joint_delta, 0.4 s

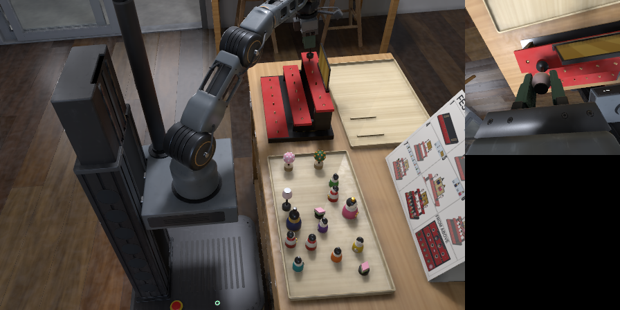R joints -47 47 43 -5 86 50, 481 432 203, 12 -1 -99, -3 -100 0, 27. Torso joints 349. Base. Camera 175 -831 962, 0 70 -72, 100 -6 -6

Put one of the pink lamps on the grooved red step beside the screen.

R502498512505492499494 B500500500
